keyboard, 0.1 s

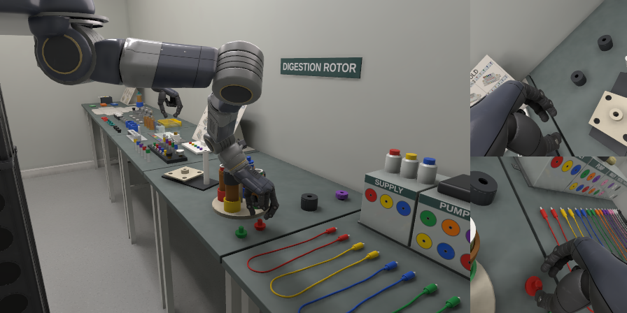R 67 412 822, 0 100 0, 92 0 -38, 27, tips 15 26 124, 24 68 125, 6 68 126, -10 40 66, -21 39 60. L -266 213 1313, 0 100 0, -93 0 -36, 23, tips 15 -28 124, 24 -66 125, 6 -66 125, -10 -40 66, -22 -39 60. Base. Camera 1245, 0 29 96, 100 1 0

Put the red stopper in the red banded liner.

R> f6 x9 thumb 0 1 0 middle 0 -1 0 L> x1
